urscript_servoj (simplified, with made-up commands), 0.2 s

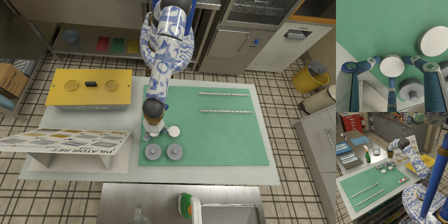R joints -11 45 -18 87 17 51 -40, 590 -15 27, 0 0 -100, 89 45 0, 62, tips 0 -39 146, 33 20 147, -34 20 146. Torso joints 584. Base. Camera 811 1 732, -42 7 -91, -2 100 8
servoj([-0.1861, 0.7925, -0.3214, 1.5113, 0.2975, 0.8822, -0.7029])
rq_move(143)
set_thumb([0.000, -0.039, 0.146])
set_index([0.033, 0.020, 0.147])
set_middle([-0.034, 0.020, 0.146])
set_torso([0.584])
set_base([0.000, 0.000, 0.0000])

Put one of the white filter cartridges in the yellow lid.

rq_move(159)
set_thumb([0.000, -0.034, 0.146])
set_index([0.029, 0.017, 0.147])
set_middle([-0.030, 0.017, 0.146])
set_base([0.000, 0.000, 0.0003])
